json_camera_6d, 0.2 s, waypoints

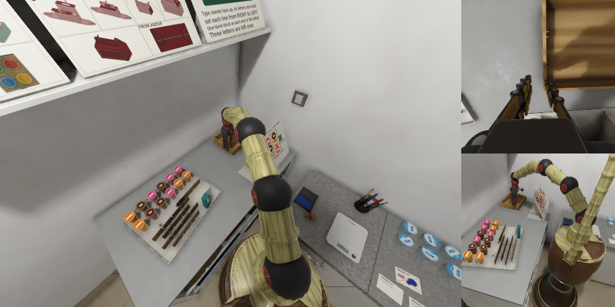R -17 -59 1142, -1 65 76, 68 -55 48, 30. Base. Camera 1748, 0 -65 -76
{"arm": {"position": [-0.017, -0.059, 1.142], "rotation": [-0.732, -0.520, 0.440, 0.681, -0.553, 0.480], "gripper": 0.030}, "base": [0.000, 0.000, 0.000]}

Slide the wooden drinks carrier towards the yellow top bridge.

{"arm": {"position": [-0.007, -0.059, 1.160], "rotation": [-0.733, -0.520, 0.439, 0.681, -0.553, 0.481], "gripper": 0.030}, "base": [0.000, 0.000, 0.000]}
